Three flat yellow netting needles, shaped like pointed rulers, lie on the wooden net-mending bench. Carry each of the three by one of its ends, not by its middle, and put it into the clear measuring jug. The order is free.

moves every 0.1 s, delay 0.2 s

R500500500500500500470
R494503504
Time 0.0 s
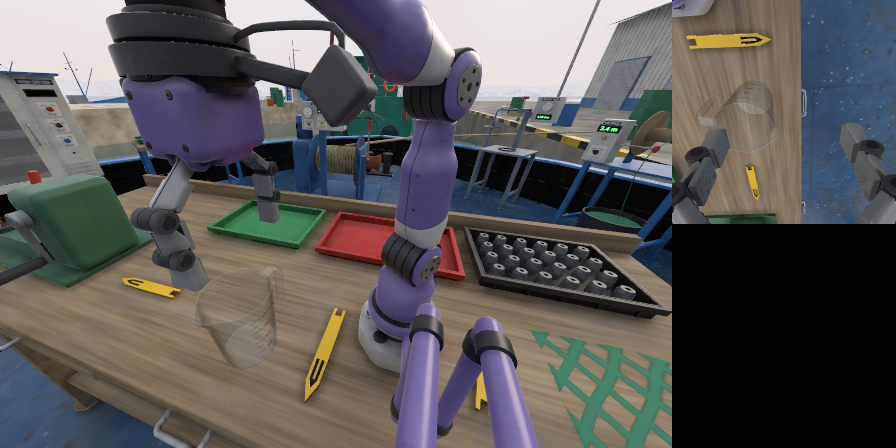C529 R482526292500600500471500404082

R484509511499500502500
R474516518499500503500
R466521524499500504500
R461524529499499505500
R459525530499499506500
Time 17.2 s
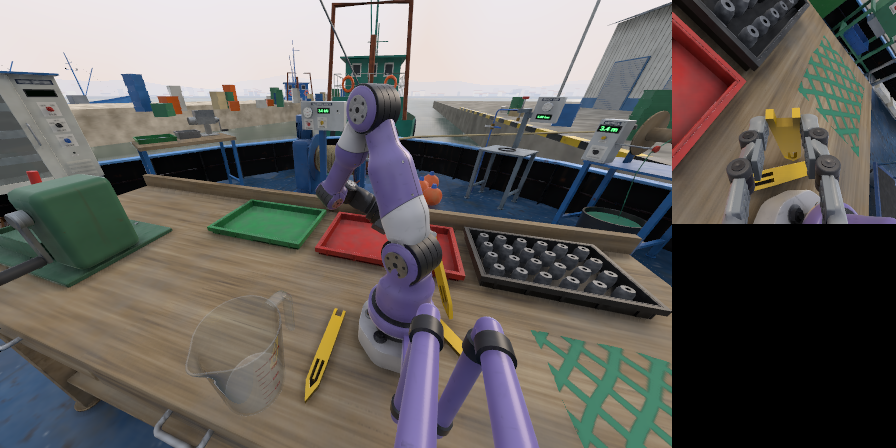C529 R554570362587542474512431429025

R520508464494518492500
R518508468494517492500
R515508473496515493500
R509505484498509496500
hold
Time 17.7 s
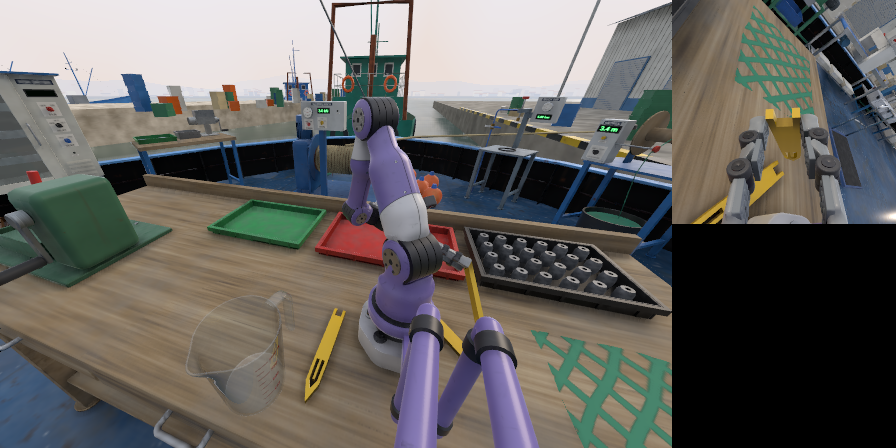C529 R565574343579524444480424438025

hold
R500500500
R499501499500501499500
R496505497503503497500
R492508496505503495500
R490504502506500497500
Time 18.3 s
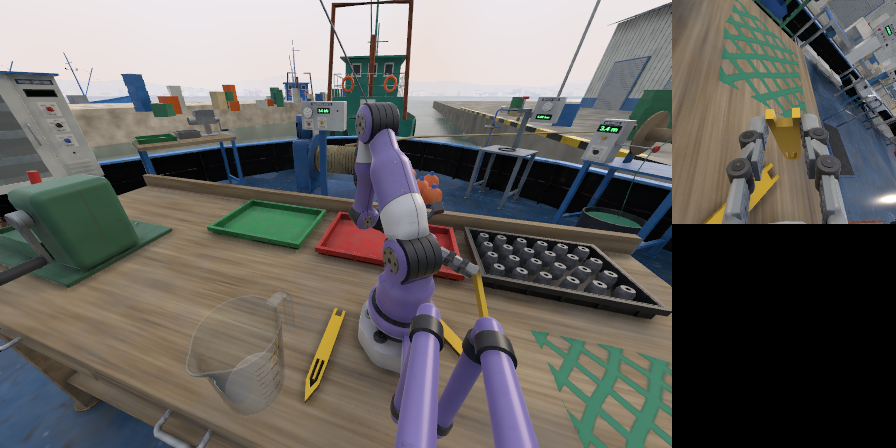C529 R567575341577522440475424440025

R490498511506496500500
R492496520505492503500
R493497525502490503500
R493498527502490503500
R493497527502490503500
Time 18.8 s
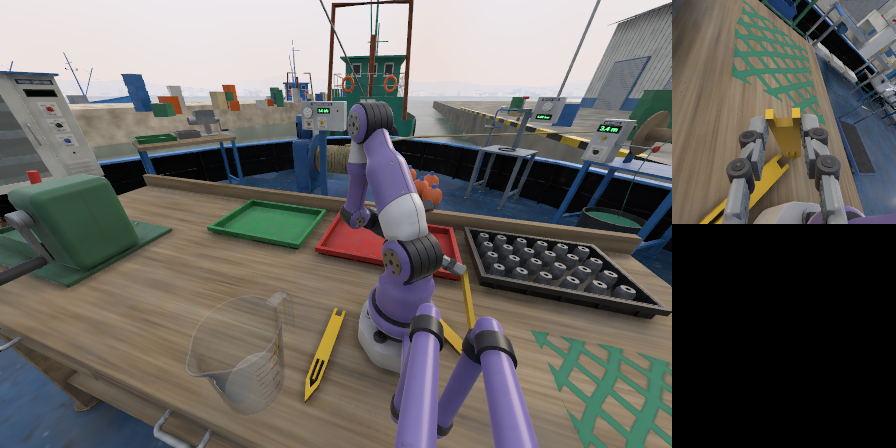C529 R562576344579526445476431432025

R492497527502490503500
R492496524502490504500
R497490512501491504500
R501484501500493503500
R502487498499496502500
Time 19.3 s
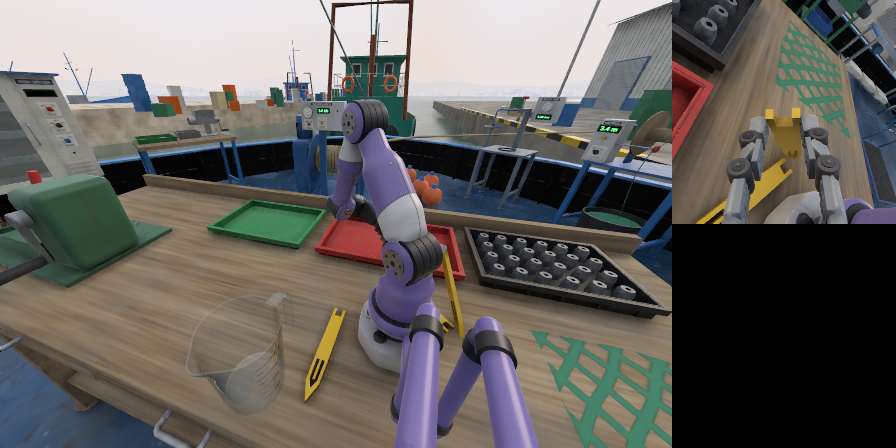C529 R557574359586533462493432427025

hold
hold
hold
R502498501501500503500
R505495502503500506500
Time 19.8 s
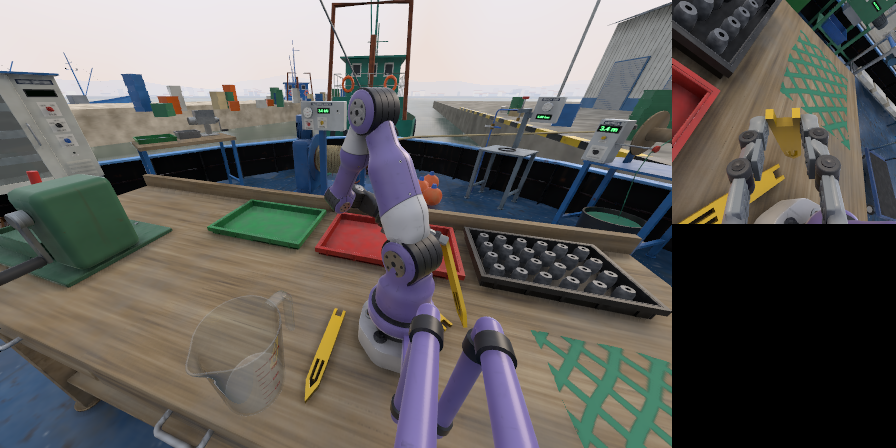C529 R558569359587536467501432427025

R508493503504501509500
R509491505505501512500
R508489506507502514500
R507487505509503514500
R505486505509504514500
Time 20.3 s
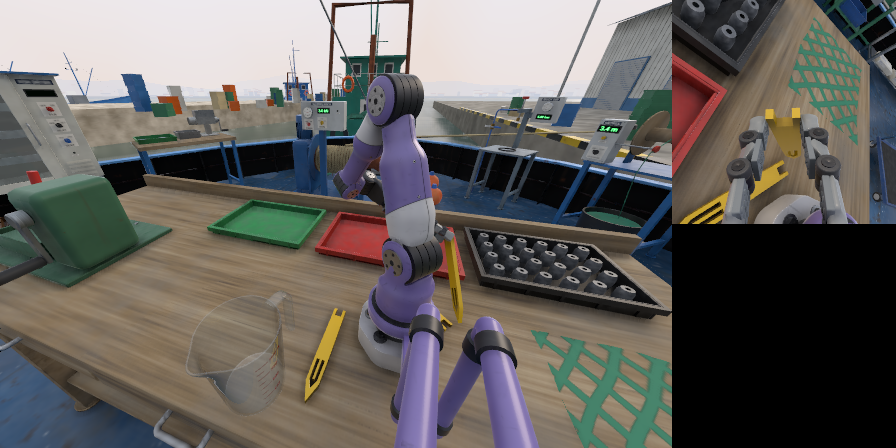C529 R561566360581550469509437423025

R502486506510504514500
R499487506511505513500
R496487505511506513500
R491489504511507512500
R486491503511508511500
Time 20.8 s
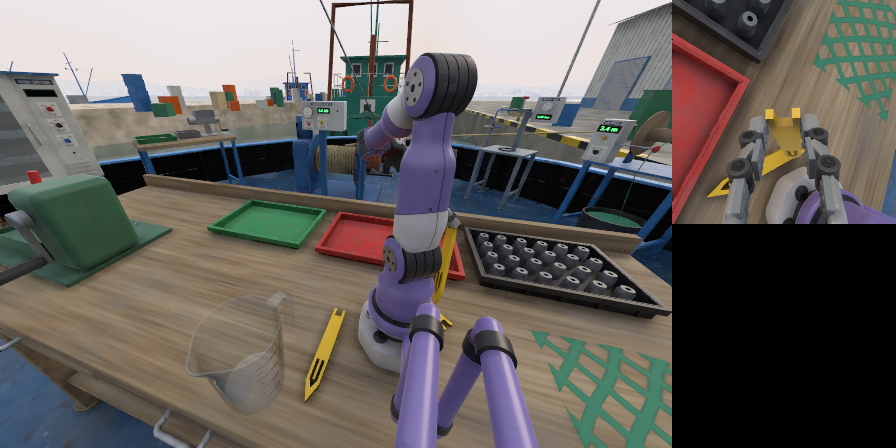C529 R563559363563574474518454413025

R480494500510510511500
R475498497509512511500
R472501494508513509500
R469503492506515509500
R466503491505516509500
